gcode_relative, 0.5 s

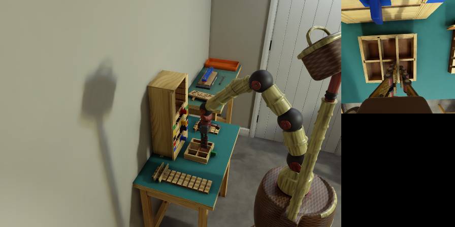R 601 -27 52, 0 0 -100, 27 -96 0, 5. Base. Camera -131 1192 1268, 53 -64 -56, -78 -62 -3

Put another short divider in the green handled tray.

G91 G1 X0.0 Y-0.1 Z-12.4 A0.0 B0.0 C0.0 S0.0
